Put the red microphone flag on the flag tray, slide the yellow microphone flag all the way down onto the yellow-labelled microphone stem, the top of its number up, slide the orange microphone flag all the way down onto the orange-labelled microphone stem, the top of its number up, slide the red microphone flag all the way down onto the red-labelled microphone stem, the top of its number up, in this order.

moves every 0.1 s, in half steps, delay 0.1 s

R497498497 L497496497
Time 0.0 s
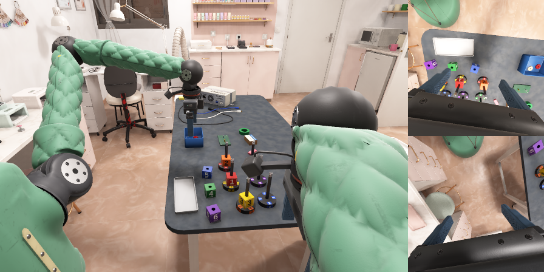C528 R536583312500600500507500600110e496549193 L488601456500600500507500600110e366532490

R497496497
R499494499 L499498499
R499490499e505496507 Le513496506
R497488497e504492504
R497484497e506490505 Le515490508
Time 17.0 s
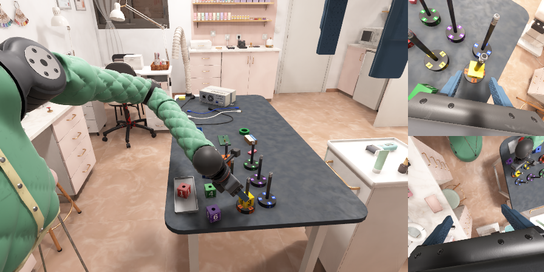C528 R536511312500600500507500600110e496476193 L531640407554580526543500410061e437575499

hold
L503502500
L509510502
L515522508
L520530510
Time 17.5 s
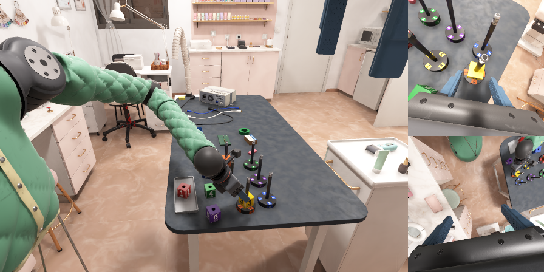C528 R536511312500600500507500600110e496476193 L533642408554580526543500410061e437576499

L525536511
L523534510500500500490
L517524507
L510514504
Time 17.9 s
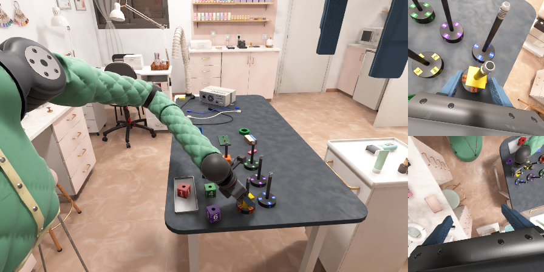C528 R536511312500600500507500600110e496476193 L538650410554580526543500410061e438579497

L503504500
hold
hold
L497496500501500499473
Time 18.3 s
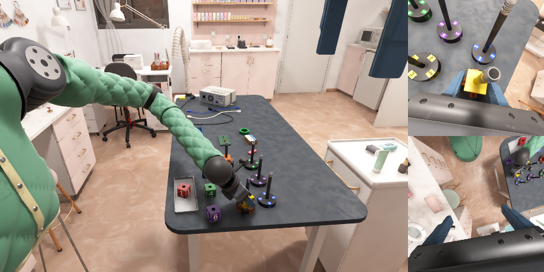C528 R536511312500600500507500600110e495476193 L539652411554580526543500410051e438580497

hold
hold
L499496499
L499492499
L499484499
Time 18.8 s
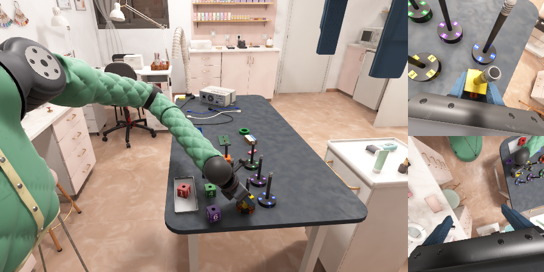C528 R536511312500600500507500600110e496476193 L539651411554580526543500410039e438580497

L499466499
L499448499
L499434499500502500500
L497426497500504500500
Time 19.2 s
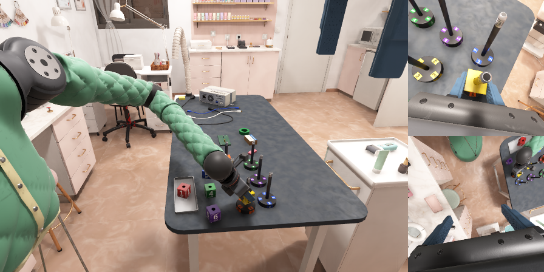C528 R536511312500600500507500600110e495476193 L539644411554580526543500410039e438575499

L497420497500504500500
L499420499
L499422499500504500500
L499422499
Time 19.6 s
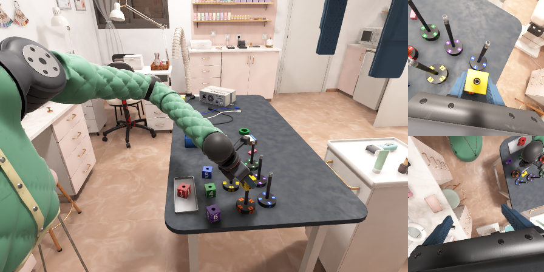C528 R536511312500600500507500600110e495476193 L539627411555580524540500408039e438568501

L494430513500506500500
L484448536500512500500
L475470553500514500500
L472492558500514500500
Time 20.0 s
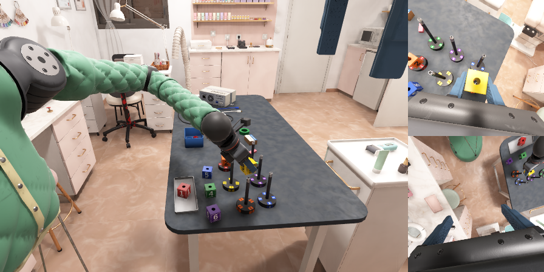C528 R536511312500600500507500600110e495476193 L537614416556580520534500406039e430554507

L479502548500512500500
L485502529500506500500
L492500515500504500500
L496498504
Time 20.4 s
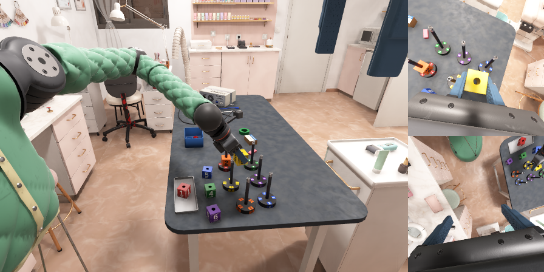C528 R536511312500600500508500600110e495476193 L533615425558580516527500404039e422543510

hold
hold
hold
hold
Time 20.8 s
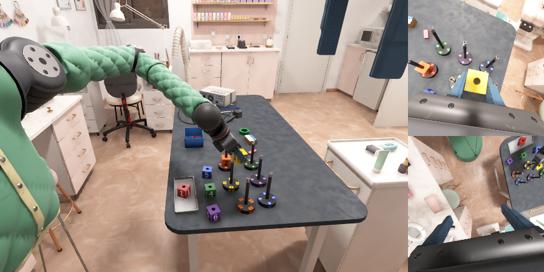C528 R536511312500600500507500600110e496476193 L533615426558580516527500404039e421542511

hold
L498496496
hold
L498496496
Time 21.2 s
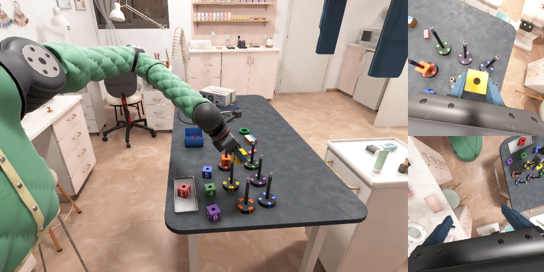C528 R536511312500600500507500600110e495476193 L533615426558580516527500404039e422542511

hold
hold
L495496506
L491498516
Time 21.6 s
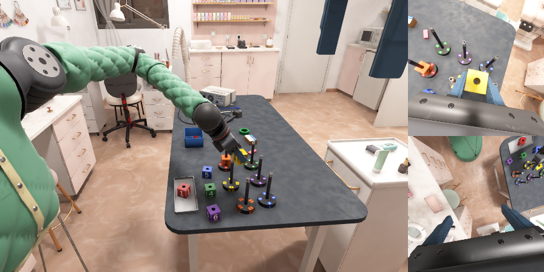C528 R536511312500600500507500600110e495476193 L533615426558580516527500404039e421542511

L487498533
L482500548
L481506552
L483510549
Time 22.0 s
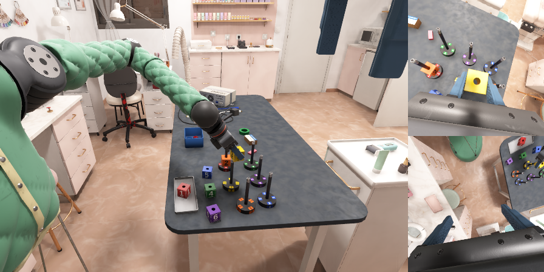C528 R536511312500600500507500600110e495476193 L530616434558580516527500404039e415531512

L489514530
L495516512
L499512501
L499510499
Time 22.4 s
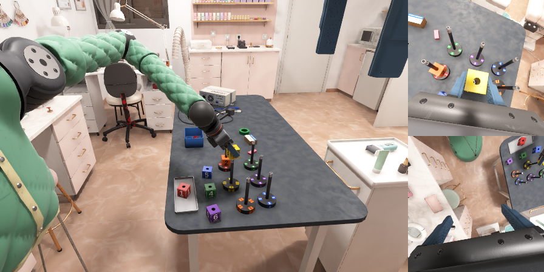C528 R536511312500600500507500600110e496476193 L529620440558580516527500404039e413529513

L497514497
L496518499
L496526499
L497536497
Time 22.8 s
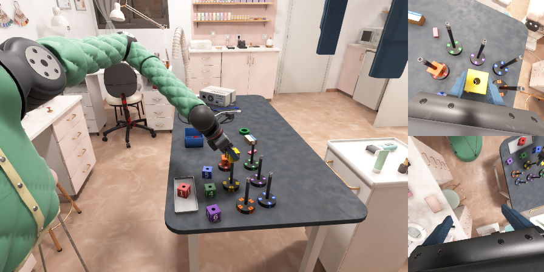C528 R536511312500600500507500600110e495476193 L529624440558580516527500404039e414531512

L499550499
L499560499
L497564497
L497564497
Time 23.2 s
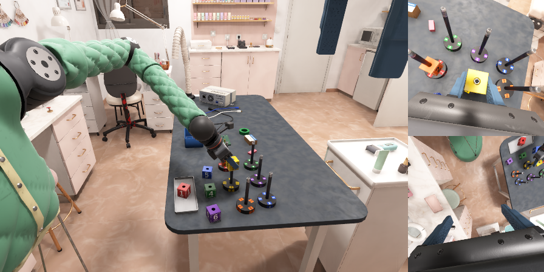C528 R536511312500600500507500600110e495476193 L529636440558580516527500404039e417539512

L497556497
L497550497
L497536497
L497522497
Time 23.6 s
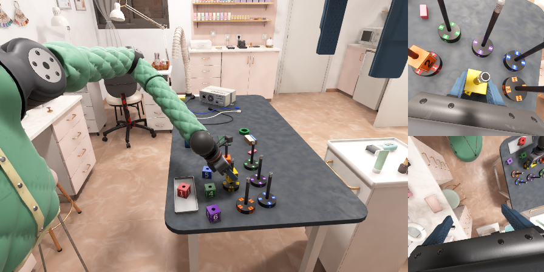C528 R536511312500600500507500600110e495476193 L529649440558580516527500404039e419546511

L497512497
L497506497500500500522
hold
hold
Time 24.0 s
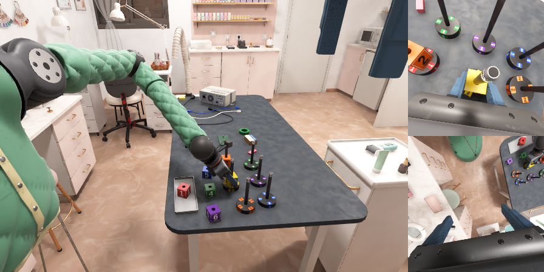C528 R536511312500600500507500600110e495476193 L529652440558580516527500404039e419547510

hold
hold
L493488499
L484476494
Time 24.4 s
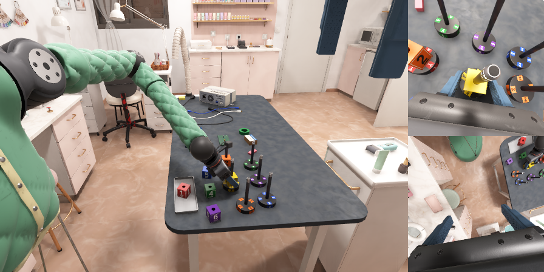C528 R536511312500600500507500600110e495476193 L529652440558580516527500404061e419547511

L471458490500502500500
L460444491500504500500
L457442515500510500500
L460448545500514500500
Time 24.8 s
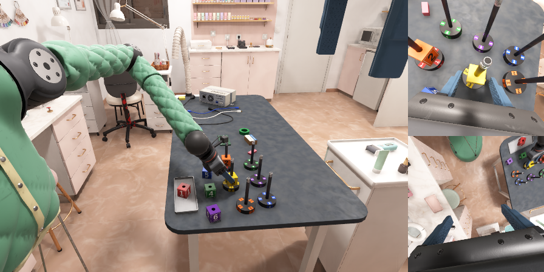C528 R536511312500600500507500600110e495476193 L522643439558580514524500403061e414534512

L469464571500516500500
L476478588500518500500
L480484595500518500500e461418495
L485486593500516500500
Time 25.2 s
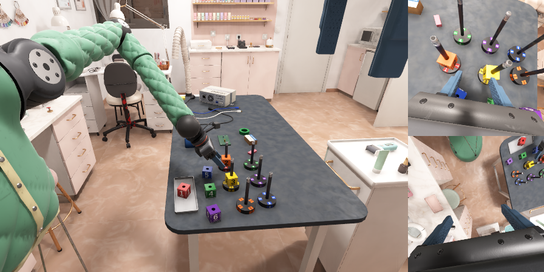C528 R536511312500600500508500600110e496476193 L516636456560580507512500401061e405511512

L494498583500514500500
L504512562500512500500
L512518537
L511516512500502500500
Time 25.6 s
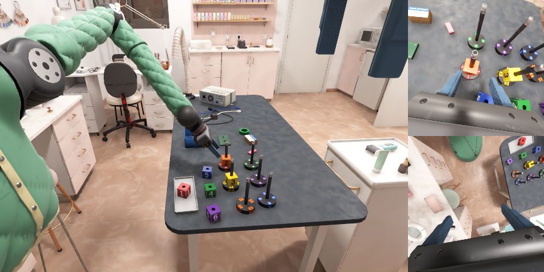C528 R536511312500600500507500600110e496476193 L516637471560580501503500400061e402504511

L506508500
L500500497
hold
hold
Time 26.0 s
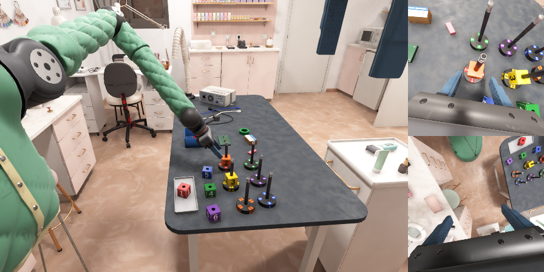C528 R536511312500600500507500600110e495476193 L518640473560580501502500400061e403506511

L501502499
L508510499
L517522502
L524532500
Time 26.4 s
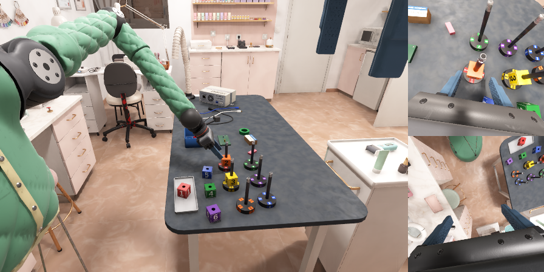C528 R536511311500600500508500600110e495476193 L519641473560580501502500400061e404508512

L527538500
L525536498501502499490
L517524499
L508512499500500500500
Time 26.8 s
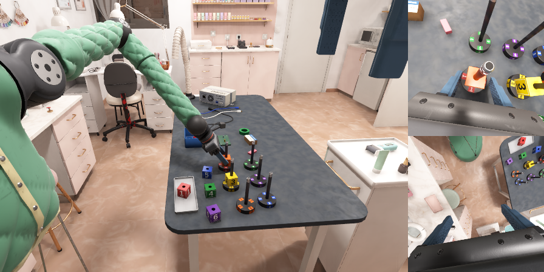C528 R536511312500600500507500600110e496476193 L526650473560580500501500400060e409520513

L501502499
hold
hold
L499498499500500500473
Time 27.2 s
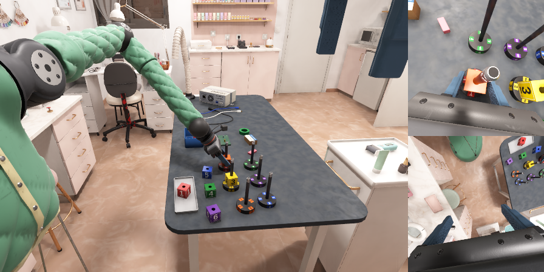C528 R536511311500600500508500600110e495476193 L526651473560580500501500400051e409521513

hold
hold
hold
L496494499
L496486499
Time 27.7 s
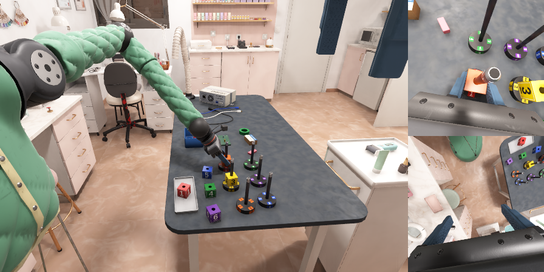C528 R536511312500600500507500600110e496476193 L527651473560580500501500400039e409521513

L499474499
L499454499
L497434497501502499500
L497422497501504499500
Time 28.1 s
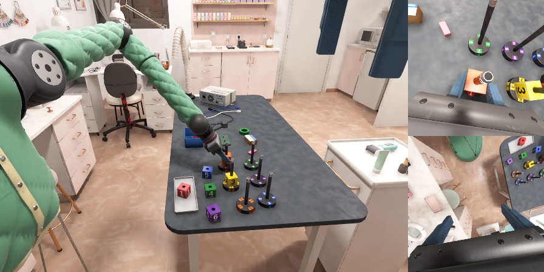C528 R536511312500600500507500600110e495476193 L527646473560580500501499400039e408517512

L497416497500504500500
L497416497500504500500e492444491
L500416497500504500500e491444489
L500416494500506500500
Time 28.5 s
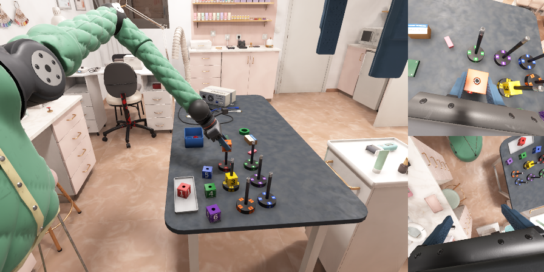C528 R536511312500600500508500600110e495476193 L527627473560580499498500400039e404499510

L499422483500506500500
L505444451499506499500
L512470417499508499500
L515490398500508500500e528566517
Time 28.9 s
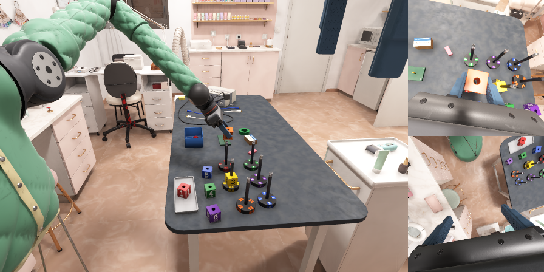C528 R536511311500600500508500600110e495477193 L528614466560580496493500400039e405492508

L515500396500508500500
L515504396500508500500
L513504397501508499500
L511500409500506497500
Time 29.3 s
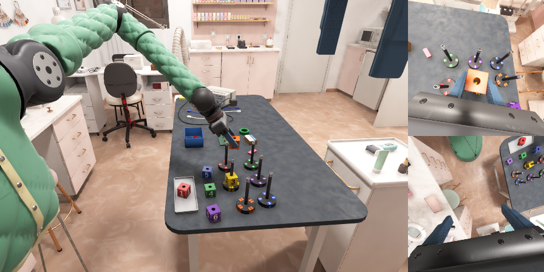C528 R536511312500600500507500600110e496476193 L532614443559580492487500401039e410510511

L508498422499506499500
L505498449
L502498467500502500500
L500498484
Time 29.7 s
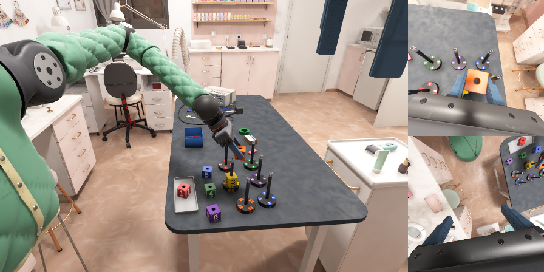C528 R536511312500600500508500600110e495476193 L534615429559580490484500401039e414524512

hold
hold
L496496499
hold
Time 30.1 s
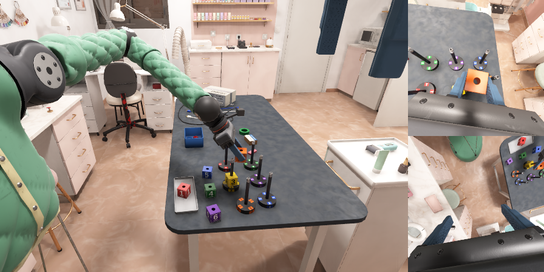C528 R536511312500600500508500600110e496476193 L534615428559580490484500401039e414525512

L498496493
L500498484
L505498470
L510498458
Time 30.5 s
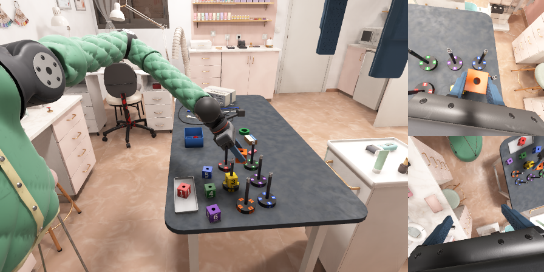C528 R536511312500600500507500600110e496476193 L535615424559580490484500401039e415531512

L512500447
L515502438
L512506444
L509510457
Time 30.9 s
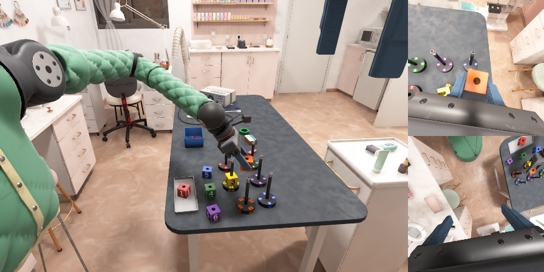C528 R536511312500600500507500600110e496476193 L538617412559580490484500401039e421552509

L504512474
L499512489
L497512497
L497512500
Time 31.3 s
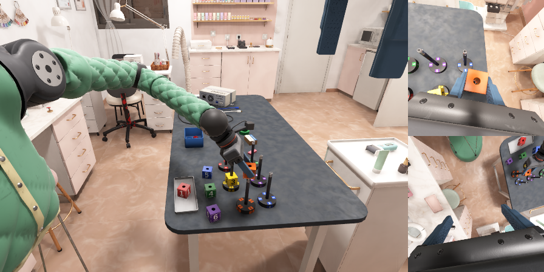C528 R536511312500600500508500600110e496476193 L539620409559580490484500401039e423559508

L497514500
L499518499
L497528497
L497536497
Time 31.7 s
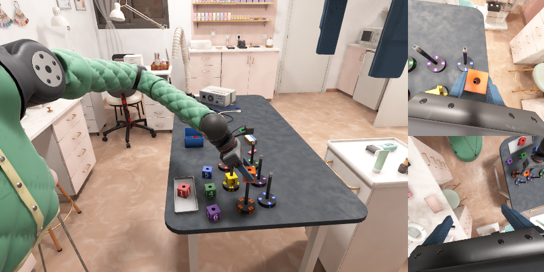C528 R536511312500600500507500600110e496476193 L539625409559580490484500401039e423562507

L499548499
L497558497
L497564497
L496564499
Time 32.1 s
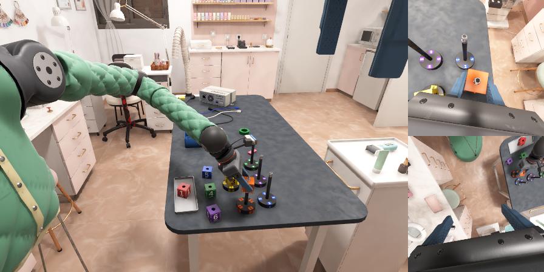C528 R536511312500600500507500600110e496476193 L539638409559580490484500401039e422569505

L496556499
L497550497
L499536499
L499524499
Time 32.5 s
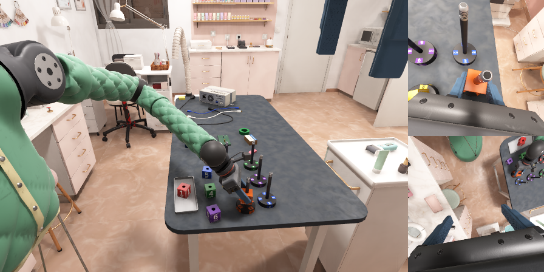C528 R536511312500600500507500600110e496476193 L539649409559580490484500401039e421575503

L499514499
L497506497500500500522
L496500499
hold
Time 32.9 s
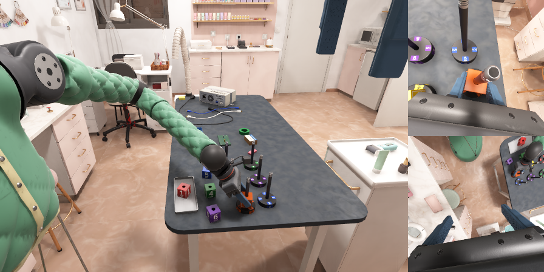C528 R536511312500600500507500600110e496476193 L539652409559580490484500401052e421576503

L499498499
L499494499
L493488499
L483478501
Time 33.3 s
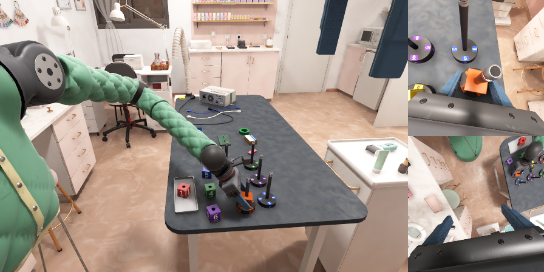C528 R536511312500600500507500600110e496476193 L539651409559580490484499401061e421576503

L470460503500502500500
L458446505500504500500
L440446511501506499500
L423458518501510499500
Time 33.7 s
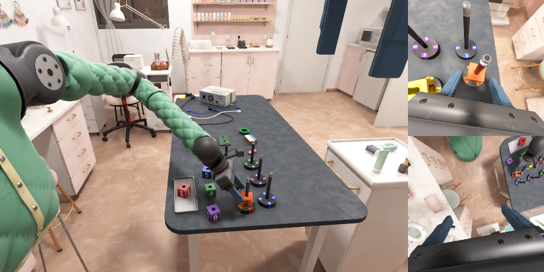C528 R536511312500600500507500600110e496476193 L530642411559580489481500402061e418560508

L414480522500510500500
L407496527499510501500
L404504530499510501500
L404504530500510500500
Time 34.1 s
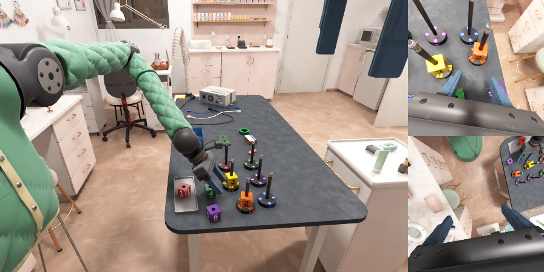C528 R536511312500600500507500600110e496476193 L510640417558580484474499404061e414530512

L405504529501510501500
L403504529501510501500
L401506530500510500500
L405504529500510500500
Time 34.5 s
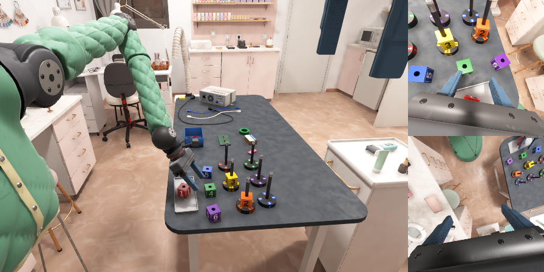C528 R536511312500600500507500600110e496476193 L490642424557580480467500406061e413508511

L415504527500510500500
L425504522500508500500
L447502515
L468500509501502501500
